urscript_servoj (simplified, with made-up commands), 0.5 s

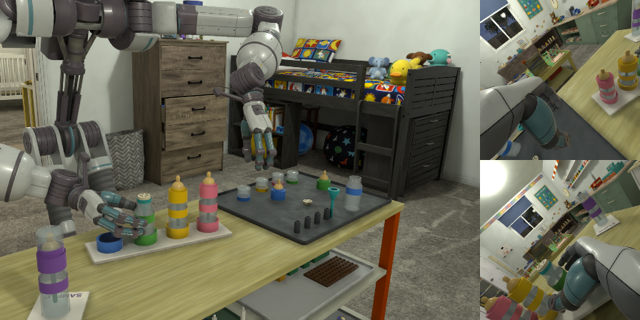R joints 37 55 -69 116 125 50 7, 591 -145 75, 64 73 -25, 75 -66 -1, 73, tips 21 11 153, 30 104 154, 6 104 155. L joints 114 60 -117 119 45 -43 60, 646 206 173, 0 0 -100, -93 36 0, 62, tips 21 -17 153, 30 -99 155, 5 -99 154. Torso joints 500. Base. Camera 1442 -705 509, -66 70 -27, 72 69 4
right: servoj([0.6419, 0.9582, -1.1990, 2.0164, 2.1768, 0.8754, 0.1237])
right: rq_move(99)
right: set_thumb([0.021, 0.011, 0.153])
right: set_index([0.030, 0.104, 0.154])
right: set_middle([0.006, 0.104, 0.155])
left: servoj([1.9828, 1.0419, -2.0496, 2.0828, 0.7811, -0.7547, 1.0545])
left: rq_move(122)
left: set_thumb([0.021, -0.017, 0.153])
left: set_index([0.030, -0.099, 0.155])
left: set_middle([0.005, -0.099, 0.154])
set_torso([0.500])
set_base([0.000, 0.000, 0.0000])

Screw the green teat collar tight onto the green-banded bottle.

right: servoj([0.6436, 0.9590, -1.1976, 2.0202, 2.1783, 0.8777, 0.1207])
right: set_thumb([0.021, 0.012, 0.153])
right: set_index([0.030, 0.105, 0.154])
left: servoj([2.0027, 1.2128, -2.1118, 2.0098, 0.8173, -0.6578, 0.9526])
left: rq_move(121)
set_torso([0.499])
set_base([0.000, 0.000, -0.0002])
